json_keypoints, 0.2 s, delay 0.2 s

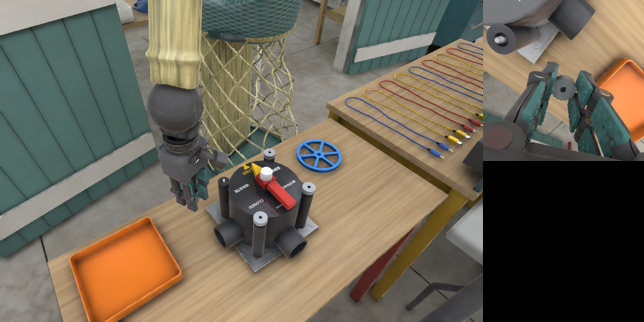R 414 -734 139, 0 0 -100, 13 -99 0, 25. Camera 749 -975 645, -45 55 -71, 77 63 0
{"arm": {"points": [414.0, -733.7, 258.7, 411.0, -711.9, 138.6, 417.0, -756.1, 138.7]}}

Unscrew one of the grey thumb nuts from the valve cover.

{"arm": {"points": [411.0, -747.0, 192.0, 413.4, -729.3, 72.0, 408.3, -765.3, 72.1]}}
